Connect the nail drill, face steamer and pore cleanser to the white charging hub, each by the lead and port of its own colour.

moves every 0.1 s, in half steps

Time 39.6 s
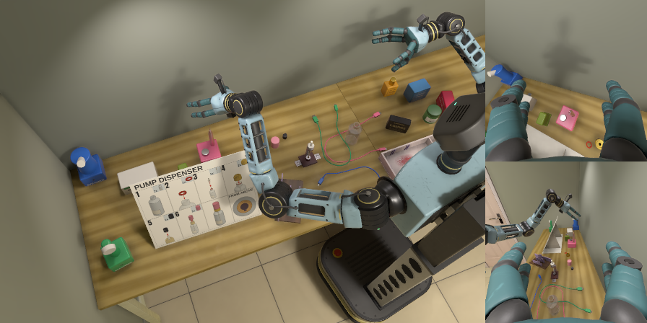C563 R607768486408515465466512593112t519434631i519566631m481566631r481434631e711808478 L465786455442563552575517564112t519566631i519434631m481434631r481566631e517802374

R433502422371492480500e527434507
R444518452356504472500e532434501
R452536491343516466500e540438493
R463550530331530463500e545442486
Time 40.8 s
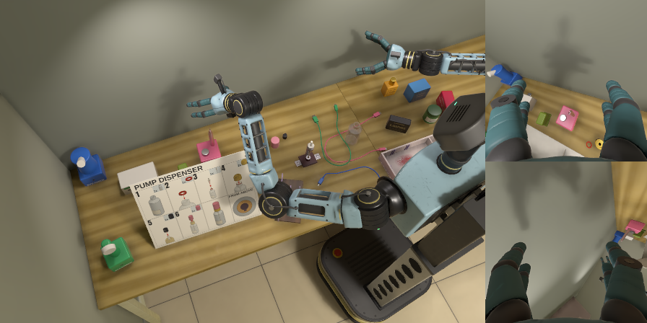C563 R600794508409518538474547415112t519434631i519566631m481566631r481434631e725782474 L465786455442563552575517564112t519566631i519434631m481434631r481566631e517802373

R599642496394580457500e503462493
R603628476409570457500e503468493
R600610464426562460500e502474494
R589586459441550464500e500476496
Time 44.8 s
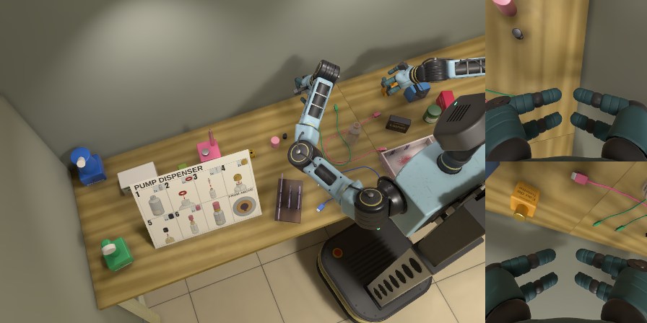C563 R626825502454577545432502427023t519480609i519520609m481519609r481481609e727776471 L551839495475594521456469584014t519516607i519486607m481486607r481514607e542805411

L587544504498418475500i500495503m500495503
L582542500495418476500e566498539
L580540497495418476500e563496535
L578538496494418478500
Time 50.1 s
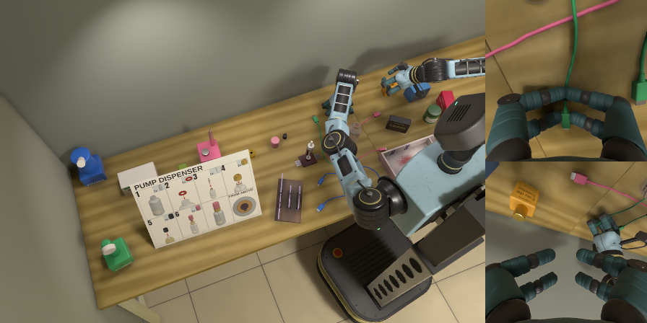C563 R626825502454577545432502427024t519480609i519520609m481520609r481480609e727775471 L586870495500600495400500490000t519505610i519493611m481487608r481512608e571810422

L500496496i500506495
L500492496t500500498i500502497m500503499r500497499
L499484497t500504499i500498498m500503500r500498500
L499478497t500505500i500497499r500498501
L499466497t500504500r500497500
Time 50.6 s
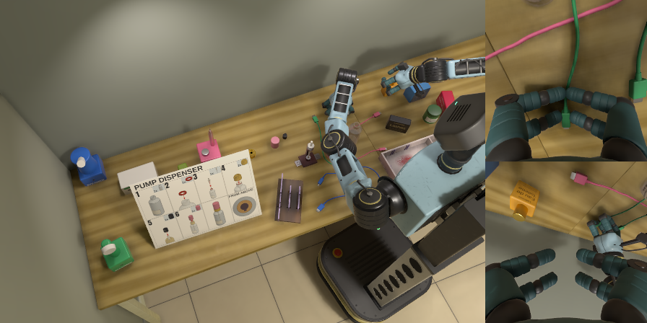C563 R626825502454577545432502427024t519480609i519520609m481520609r481480609e727775471 L586869495500600495400500490000t519508609i519492609m481487610r481512610e570810422

L500454496t500502500m500504500
L500448496m500504499r500496499
L500452496m500505499r500495499
L500464496m500505498r500495498
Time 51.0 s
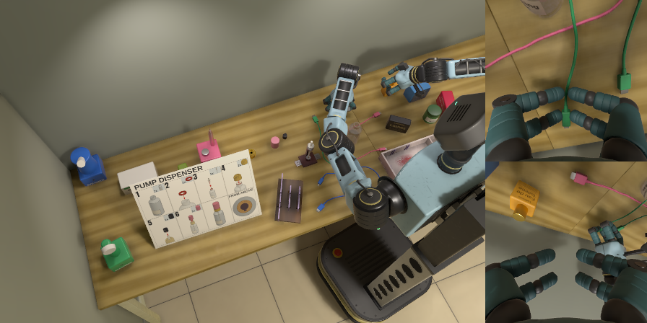C563 R626825502454577545432502427024t519480609i519520609m481520609r481480609e727775471 L586862495500600495400500490003t519510609i519490609m481488611r481512611e568808422

Lm500506497r500494497
L499490497r500494496
Lm500506496
Lm500507495r500493495
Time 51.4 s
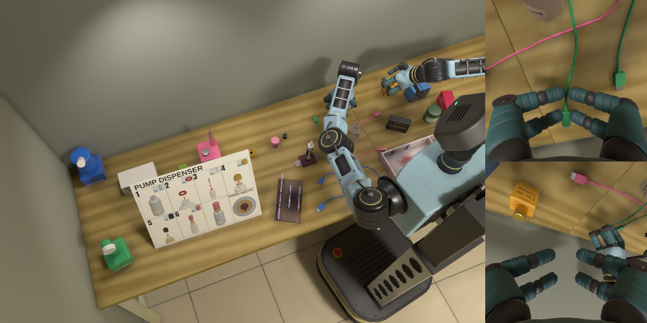C563 R626825502454577545432502427024t519480609i519520609m481520609r481480609e727775471 L586859495500600495400500490003t519510609i519490609m481488611r481512611e568807423

hold
Lm500507495r500493495
L498492495504502500500m500507495r500492495
L495484491509504499500m500508494r500492494
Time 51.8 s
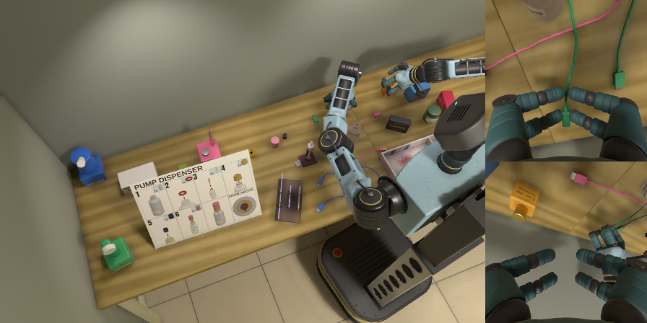C563 R626825502454577545432502427024t519480609i519520609m481520609r481480609e727775471 L586859495500600496400500491003t519510609i519490609m481488611r481512611e568807423

R494500498498502499500 L489464485516510498500
R484504496495504496500 L484440476528518496500r500491494
R464512493487506490500 L478412465539526495500m500509493r500491493
R439520490478510484500 L470388453552534494500
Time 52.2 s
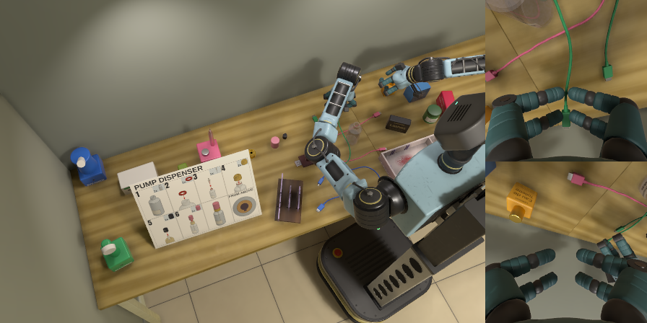C563 R623826502457580543430501428024t519480609i519520609m481520609r481480609e724774473 L584849492502599512400502500003t519510609i519490609m481489610r481512610e557811417

R411532484467516480500e362448559 L462374441558538492500e385530417
R387542478459522474500 L455368431560542493500m500509493r500490493e392524407
R373550472456524471500 L447372421556544491500r500490492
R365556465456526471500 L440378412551544491500m500510492
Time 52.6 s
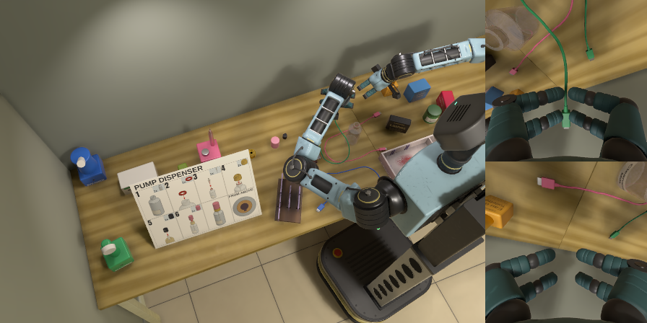C563 R607833499474592528422497437024t519480609i519520609m481520609r481480609e700766482 L577829483512590541403503523003t519510609i519490609m481489610r481511610e539815403

R366562458457526473500 L435390403544544488500r500489492
R366564452461528475500 L428402393535542489500r500489492
R370568447465528479500 L424412387529542488500m500511492
R374572443469528480500e329562462 L420420386524542489500
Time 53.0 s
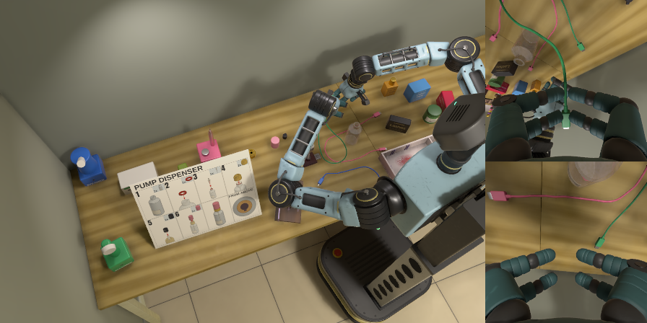C563 R586844492491599510413497450024t519480609i519520609m481520609r481480609e669771484 L566814467528580554411502545003t519510609i519490609m481489610r481511610e526816384

R383572442475526483500e340566447 L423426389522540490500r500489491
R393568444478524484500 L429434396519536491500m500511491r500488491
R414556453483520489500 L442444412517530492500m500512491e484496419
R439542465488516493500 L458458435511524494500r500488491
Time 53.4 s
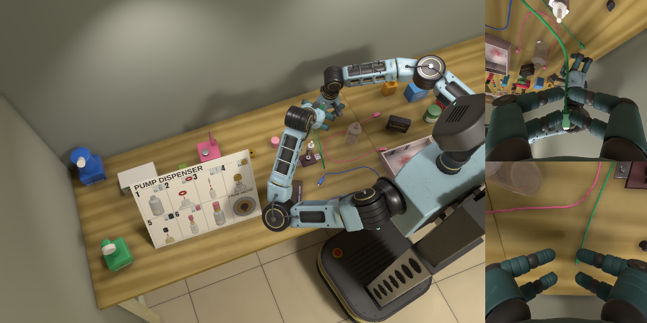C563 R569854483501600498408500462024t519480609i519520609m481520609r481480609e645781474 L555804451542572555420500561003t519510609i519490609m481489610r481511610e521815367

R463526480493510497500 L474472459507516494500
L487484479
Lm500513491r500487491
Lm500513490r500487490
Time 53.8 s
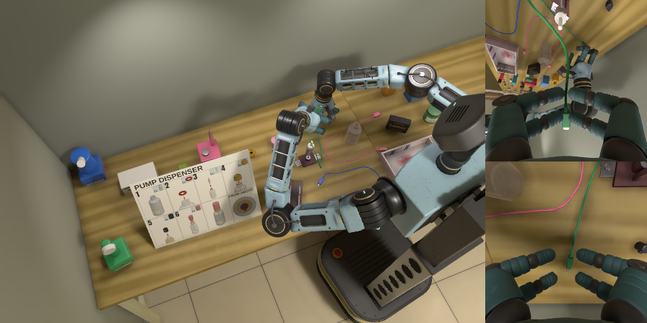C563 R566856481502600496406500465024t519480609i519520609m481520609r481480609e639785470 L553801447546570554424500565003t519510609i519490609m481489610r481511610e520815363

R503500499
Lr500486490
Lm500514490
hold
Lr500486489
R506498500 L506498500m500514489
L508498501m500515489r500485489
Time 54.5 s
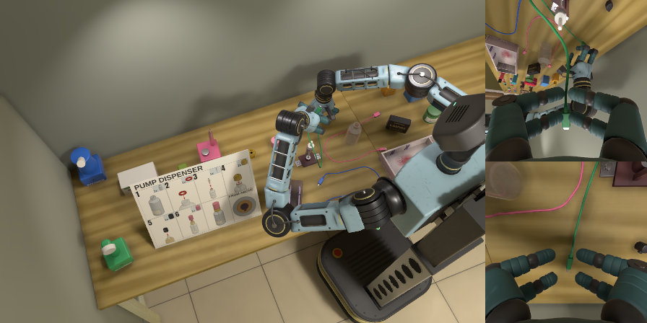C563 R566857481502600496406500465024t519480609i519520609m481520609r481480609e639785470 L553801447546570554424500565003t519510609i519490609m481489610r481511610e520815363

R506498500
hold
hold
Lr500485488
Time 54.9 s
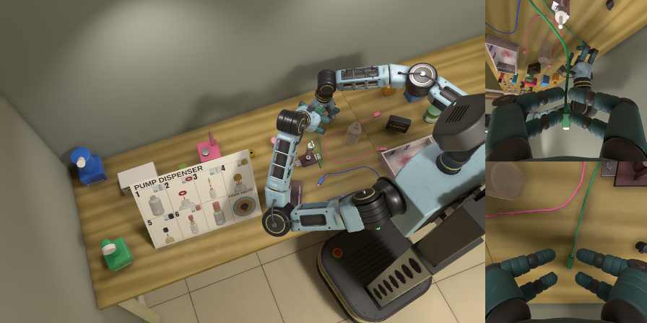C563 R566857481501600496406500465024t519480609i519520609m481520609r481480609e639785470 L553801447546570554424500565003t519510609i519490609m481489610r481511610e520815363

Lm500516488r500484488
hold
hold
R504504500500504500500
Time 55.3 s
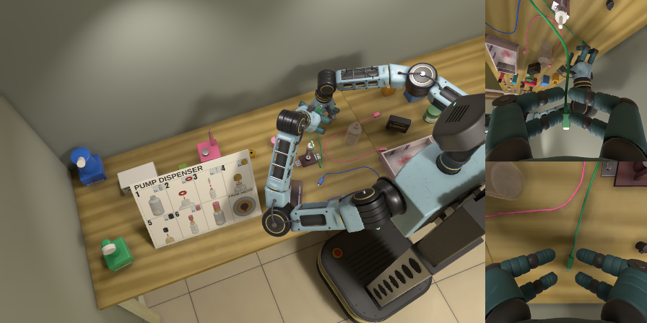C563 R566857481501600496406500465024t519480609i519520609m481520609r481480609e639785470 L553801447546570554424500565003t519510609i519490609m481489610r481511610e520815363

R508512501500512500500 Lr500484487
R511524505500524500500 Lm500517488
R515536506500536500500 Lm500517487r500483487
R515542506500536500500
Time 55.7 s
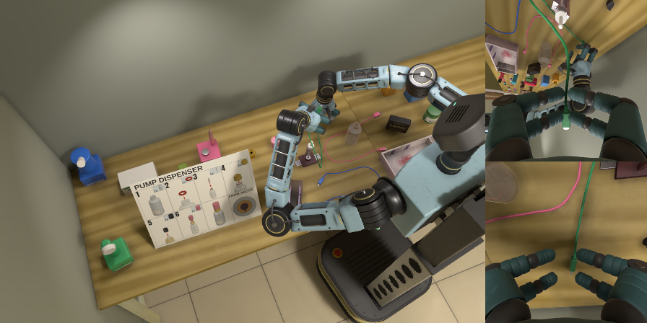C563 R567860482501600496403500475024t519480609i519520609m481520609r481480609e640787471 L553801447546570554424500565003t519510609i519490609m481489610r481511610e520815363

R513542505500528500500
R506532502 Lr500483486
R500524500
R493512497 Lm500517486r500482486
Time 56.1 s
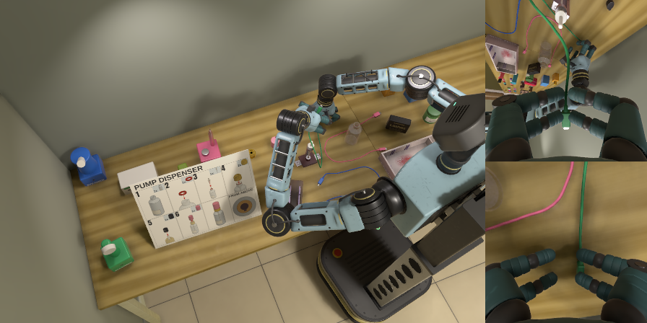C563 R568866483501600495401500486024t519480609i519520609m481520609r481480609e640790471 L553801447546570554424500565003t519510609i519490609m481489610r481511610e520815363

R488506497 Lm500518486
R486504496
R484504496 Lm500518485r500482485
R484500496m500502501
